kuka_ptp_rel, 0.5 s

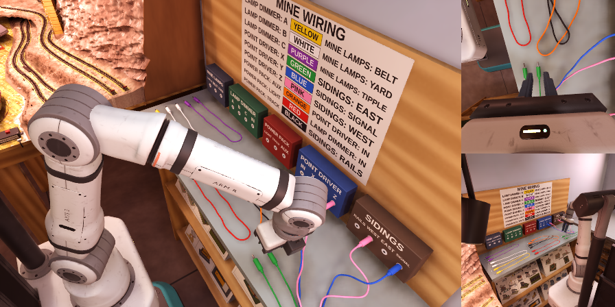R joints 39 11 105 13 73 -127, 428 -233 71, 3 26 -96, 99 -12 -1, 21. Torso joints 311. Camera 150 -527 727, 36 62 -69, 86 -52 -2

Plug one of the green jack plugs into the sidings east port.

PTP_REL {A1 -0.05, A2 2.42, A3 3.67, A4 0.54, A5 -5.93, A6 -1.49}
